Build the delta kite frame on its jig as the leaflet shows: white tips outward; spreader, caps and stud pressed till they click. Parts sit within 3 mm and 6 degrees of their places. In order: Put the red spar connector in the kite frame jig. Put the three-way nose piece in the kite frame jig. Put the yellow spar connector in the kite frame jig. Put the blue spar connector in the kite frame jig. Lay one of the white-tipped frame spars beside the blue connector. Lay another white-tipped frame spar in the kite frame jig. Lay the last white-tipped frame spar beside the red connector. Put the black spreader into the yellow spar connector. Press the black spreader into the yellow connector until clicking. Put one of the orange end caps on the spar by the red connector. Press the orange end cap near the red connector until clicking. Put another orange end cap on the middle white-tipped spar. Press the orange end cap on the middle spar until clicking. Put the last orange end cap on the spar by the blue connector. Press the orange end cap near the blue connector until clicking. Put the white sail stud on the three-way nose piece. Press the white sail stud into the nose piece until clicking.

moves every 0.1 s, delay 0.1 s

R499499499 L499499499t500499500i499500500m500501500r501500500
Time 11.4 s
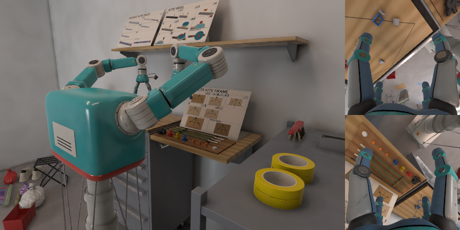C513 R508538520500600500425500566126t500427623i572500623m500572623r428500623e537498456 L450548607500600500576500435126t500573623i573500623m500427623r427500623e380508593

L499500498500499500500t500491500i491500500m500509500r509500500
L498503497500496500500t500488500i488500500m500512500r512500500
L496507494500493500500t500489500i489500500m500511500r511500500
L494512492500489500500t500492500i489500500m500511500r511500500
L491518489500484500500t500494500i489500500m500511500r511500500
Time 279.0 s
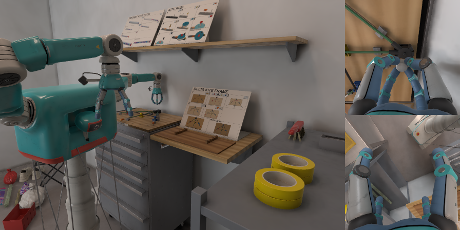C513 R449538430500600500544500590126t500427623i572500623m500572623r428500623e395498384 L467579690500600500492500600016t500514623i516500622m500484623r486500623e414529640

Li486499493m498518491r516499491
Li486499493m498518491r516499491
L500501501i486499493m498517491r516499491
L501505501i486499493m498517491r516499491
L503512502i486499493m498517491r516499492
L504518503i486499493m498518491r516499492
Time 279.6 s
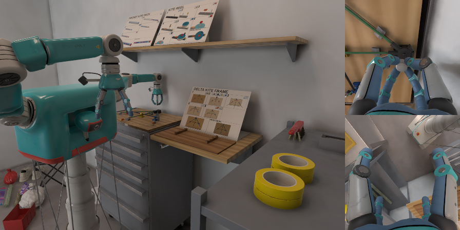C513 R449538430500600500544500590126t500427623i572500623m500572623r428500623e395498384 L467581690501600500492500600016t500514623i516500622m500484623r486500623e415529640

L503518502i486499493m498518491r516499492
L501515501i486499493m498517491r516499491
L500511500i486499493m498517491r516499491
L499508500i486499493m498517491r516499491
L499505501i486499493m498518491r516499491
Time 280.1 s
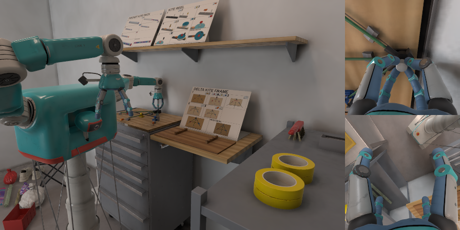C513 R449538430500600500544500590126t500427623i572500623m500572623r428500623e395498384 L469590691500600500492500600016t500514623i516500622m500484623r486500623e417531641

L499504500i486499493m498518491r516499491
L500502500i486499493m498517491r516499491
Li486499493m498517491r516499491
Lt500494497i492499497m499509496r508499496
Lt500501500i499500500m500501500r500500501
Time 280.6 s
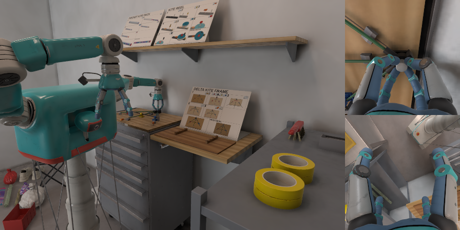C513 R449538430500600500544500590126t500427623i572500623m500572623r428500623e395498384 L469591691501600500492500600016t500514623i516500622m500484623r486500623e417532641

Lt500502500i501500500m500499500r499500500
Lt500502500i503500500m500497500r498500500
Lt500503499i504500499m500496499r497500499
Lt500506500i506500500m500495500r494500500
Lt500507500i504500500
Lt500507501i501500501m500498500r495500500
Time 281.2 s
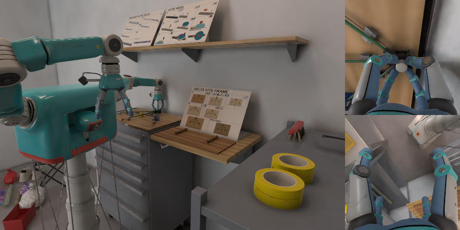C513 R449538430500600500544500590126t500427623i572500623m500572623r428500623e395498384 L469592691500600500492500600026t500518622i521500623m500479623r482500623e417532641

L500498500t500505501r495500501
L500495500r495500501
L499490500t500500501r498500500e499499500
L499484499t500498500r501500500e498499500
L499481499
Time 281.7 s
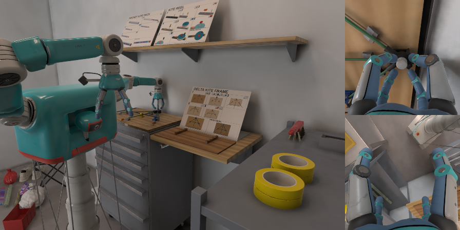C513 R449538430500600500544500590126t500427623i572500623m500572623r428500623e395498384 L469589691500600500492500600032t500524624i522500623m500478623r477500623e416532641

L500480500r501500500
L500482500
L500487500
L500492500
hold
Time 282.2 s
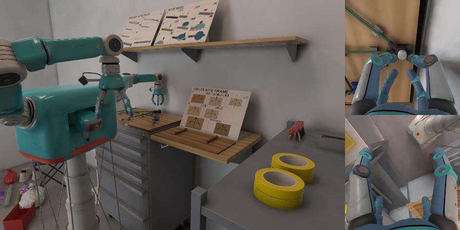C513 R449538430500600500544500590126t500427623i572500623m500572623r428500623e395498384 L469580691500600500492500600031t500522623i522500623m500478623r478500623e416529640

hold
L499499500
hold
L499501500t500494500i495500500m500505500r505500500
L499503500
L500505500t500494500i494500500m500505500r505500500
L500507500t500494500i494500500m500505500r506500500
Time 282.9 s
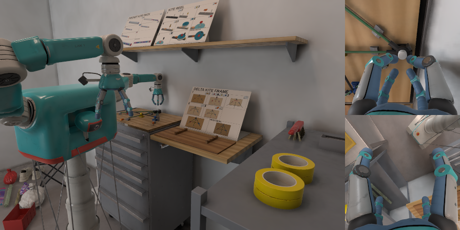C513 R449538430500600500544500590126t500427623i572500623m500572623r428500623e395498384 L468581691500600500492500600024t500518624i519500624m500481623r481500623e416529640

L499508500t500494500i494500500m500505500r506500500
L499508500t500494500i494500500m500505500r506500500
L499508500t500494500i494500500m500506500r506500500
L499506500t500494500i494500500m500506500r506500500
L500503500t500494499i493500499m500506499r506500499
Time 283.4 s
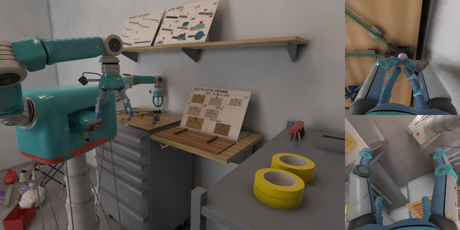C513 R449538430500600500544500590126t500427623i572500623m500572623r428500623e395498384 L468586690500600500492500600008t500509624i511500624m500487624r489500624e416530640

L500501500t500495499i493500499m500506499r507500499
L500500500t500496499m500506500
L500501500t500497498i496500498m500505499r504500498
L500503500t500493496i490500495m500507496r509500495
L499504500
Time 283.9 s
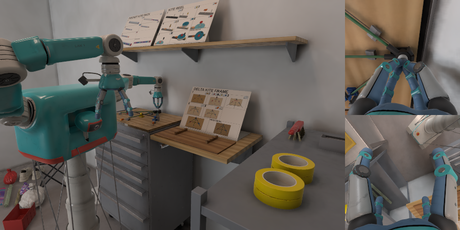C513 R449538430500600500544500590126t500427623i572500623m500572623r428500623e395498384 L468587690500600500492500600001t500507625i508500625m500492625r492500625e416531640

L499505500t500493497
L499506501
L500508501t500494497r508500496
L500510501t500488493i483500490m500514492r516500491
L500512501t500476482i467500472m500531475r533500473
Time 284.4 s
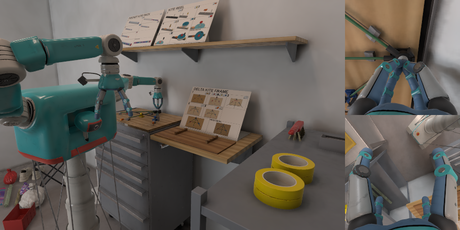C513 R449538430500600500544500590126t500427623i572500623m500572623r428500623e395498384 L468588690501600501492500600000t500506624i507500624m500493624r493500624e416531641

L500513501t500467470i457500452m500540455r542500453
L501514501t500466468i457500450m500540453r542500451
Lt500467469
L502512501m500539455
L502509501r541500452
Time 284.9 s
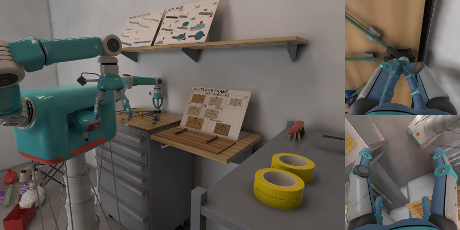C513 R449538429501600500544500590126t500427623i572500623m500572623r428500623e395498384 L468589690501600501492499600000t500504623i505500623m500495622r494500623e416531641

L501506501
L501502501e499504501
L501498501
L501496500
L500495500
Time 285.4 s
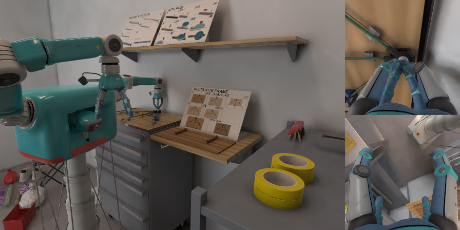C513 R449538430500600500544500590126t500427623i572500623m500572623r428500623e395499384 L468589691500600500492500600000t500504623i505500623m500495622r495500623e416532641

hold
hold
hold
hold
Lt500468470i459500452m500538456r540500453
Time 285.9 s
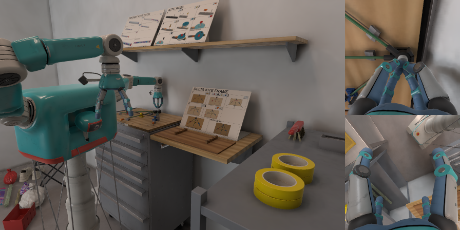C513 R449538430500600500544500590126t500427623i572500623m500572623r428500623e395498384 L468588691500600500492500600000t500504623i505500623m500495622r495500623e416531641

Lt500478480i468500468m500529471r531500469
Lt500500494i493500491m500505492r506500491
Lt500517500i516500500m500484501r484500500
Lt500518501i518500501m500482502r482500502
Lm500484503
hold
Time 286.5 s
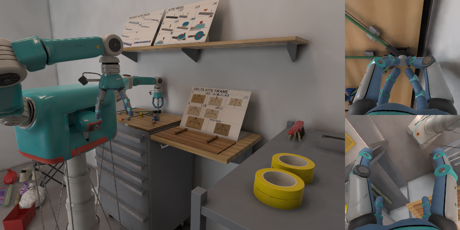C513 R449538430500600500544500590126t500427623i572500623m500572623r428500623e395498384 L468588691500600500492500600024t500520622i518500623m500482622r482500623e416531641

Li503500500r497500500
Lt500500501m500499500
L499502500t500499500r501500500
L499506500i499500500m500501500
L500508500r501500500
L500507500
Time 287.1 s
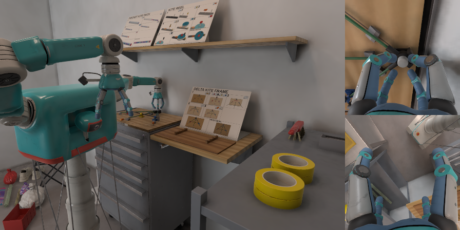C513 R449538430500600500544500590126t500427623i572500623m500572623r428500623e395498384 L468589691500600500492500600032t500522623i523500623m500477623r477500624e416532641

L500504500i499500500m500501500
hold
hold
Lt500497500i496500500m500503500r505500500
Lt500496500i495500500m500504500
Lt500496500i495500500m500504500r505500500
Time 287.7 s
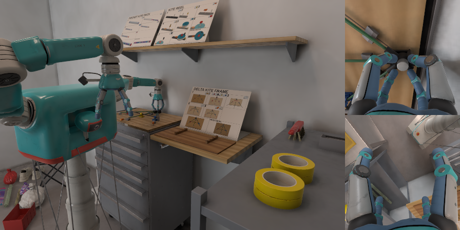C513 R449538430500600500544500590126t500427623i572500623m500572623r428500623e395498384 L469591691501600500492500600030t500522623i521500623m500479623r478500623e416532641

Lt500496500i495500500m500504500r506500500
Lt500496500i495500500m500504500r506500500
Lt500496500i495500500m500504500r504500500
Lt500501500i500500499m500505500r500500499
Lt500498499i496500498m500501499r505500498
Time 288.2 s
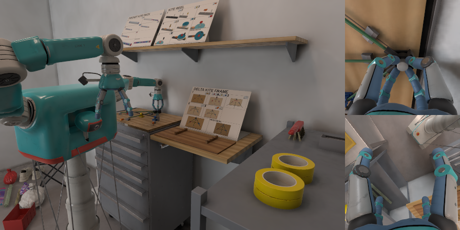C513 R449538430500600500544500590126t500427623i572500623m500572623r428500623e395498384 L468591691500600500492500600019t500517623i516500624m500484623r484500624e416533641

Lt500495498i491500496m500506497r510500496
Lt500491496i486500494m500510494r515500493
Lt500490495i484500492m500513493r516500492
L500498500m500512494
L500497500
L499496500i485500493
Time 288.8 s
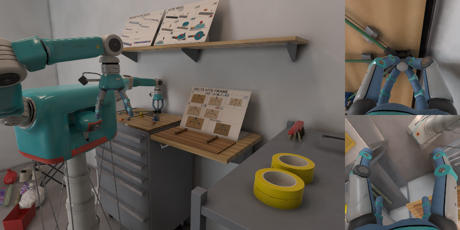C513 R449538430500600500544500590126t500427623i572500623m500572623r428500623e395498384 L469591691500600500492500600017t500516623i515500623m500485622r485500624e416532641

hold
L499498500
hold
hold
L500500500
L500501500
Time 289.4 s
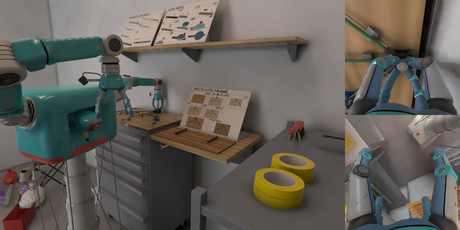C513 R449538430500600500544500590126t500427623i572500623m500572623r428500623e395498384 L468591690500600500492500600017t500516623i515500624m500485622r485500624e416532641

L500501500
L500501500t500493497i489500495m500509496r512500495
Lt500498499i496500498m500503499r504500498
Lt500501500i501500500m500499500r499500500
Lt500502500i502500500m500498500r498500500
Lt500503500i503500500m500497500r497500500
Lt500504500i504500500m500496500r496500500
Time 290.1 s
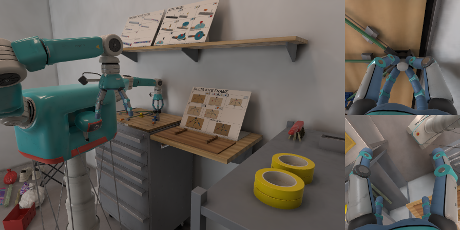C513 R449538430500600500544500590126t500427623i572500623m500572623r428500623e395498384 L468591690500600500492500600021t500518623i517500624m500483623r483500624e416532641

Lt500504500i505500500m500496500r495500500
Lr495500499
L499500501t500502500i502500499m500498500
Lr496500500
L499499500r497500500
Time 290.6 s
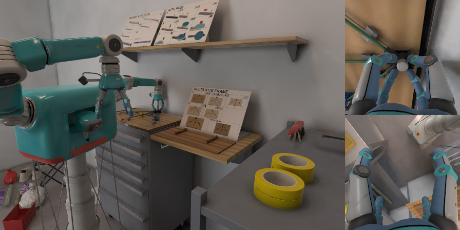C513 R449538430500600500544500590126t500427623i572500623m500572623r428500623e395498384 L468592691500600500492500600029t500521623i522500623m500479623r479500622e416532641

L500496500
L500492500
L500487500r501500500
L499482500
L500480500t500499500
L500481500
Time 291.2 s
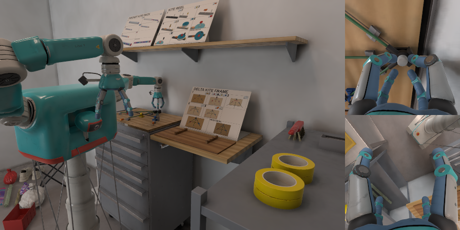C513 R449538430500600500544500590126t500427623i572500623m500572623r428500623e395498384 L468586691501600500492500600030t500522623i522500623m500479623r477500623e416530640

L500484500
L499489501
Le501504501
hold
hold
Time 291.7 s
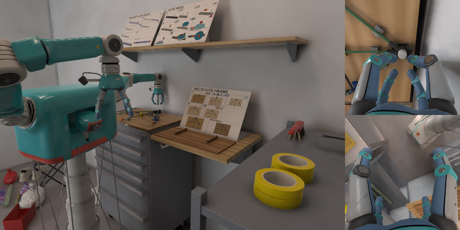C513 R449538430500600500544500590126t500427623i572500623m500572623r428500623e395498384 L468580691500600500492500600029t500521623i522500623m500479623r478500623e416529640

hold
L500495499t500505500i505500500m500495500r496500500
L501491498t500514500i513500500m500486500r487500500
L504487493t500521500i521500500m500479500r479500500
L508484487t500520500i520500500m500479500r479500500
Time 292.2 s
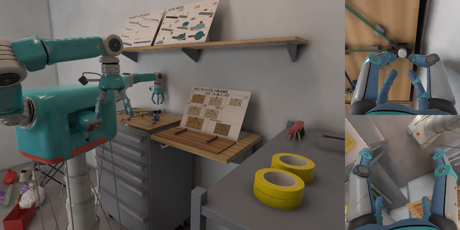C513 R449538430500600500544500590126t500427623i572500623m500572623r428500623e395498384 L469578690500600500492500600039t500527623i526500623m500474623r474500623e416528640

L514484479i514500500r486500500
L518485472
L521484466
L522482462
L521482458e505498500
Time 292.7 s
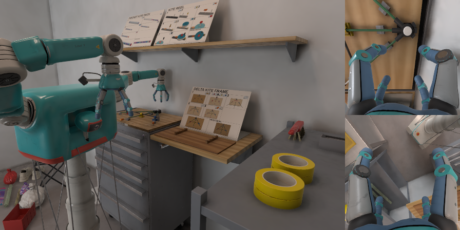C513 R449538430500600500544500590126t500427623i572500623m500572623r428500623e395498384 L477570678500600500492500600079t500546623i546500623m500454623r454500623e416525640

L519483457
L515483456
L509484454e500490498
L501486457
L494489461
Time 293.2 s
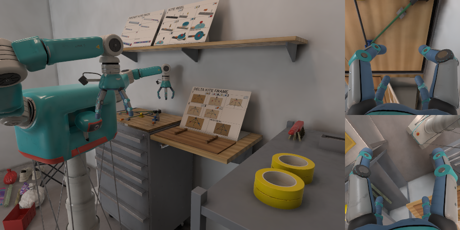C513 R449538430500600500544500590126t500427623i572500623m500572623r428500623e395498384 L486561654500600501492499600079t500547623i546500623m500454623r454500623e417522639

L490493470
L488496478
L490497485e490497499
L493498491e493494498
L496499496e496497499
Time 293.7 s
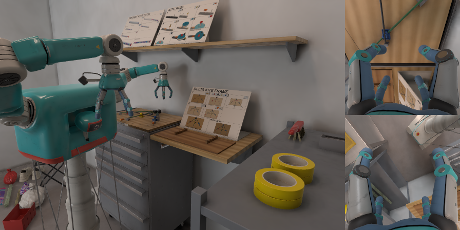C513 R449538430500600500544500590126t500427623i572500623m500572623r428500623e395498384 L482558638501600501492500600079t500547623i546500623m500454623r454500623e411520638

Le499500500
hold
hold
L500499500
hold
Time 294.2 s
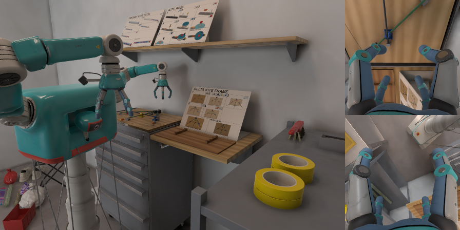C513 R449538430500600500544500590126t500427623i572500623m500572623r428500623e395498384 L481558637500600500492500600079t500547623i546500623m500454623r454500623e410520638

hold
hold
hold
hold
hold
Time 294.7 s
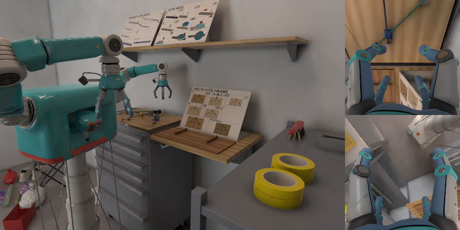C513 R449538430500600500544500590126t500427623i572500623m500572623r428500623e395498384 L481558637500600500492500600079t500547623i546500623m500454623r454500623e410520638

done
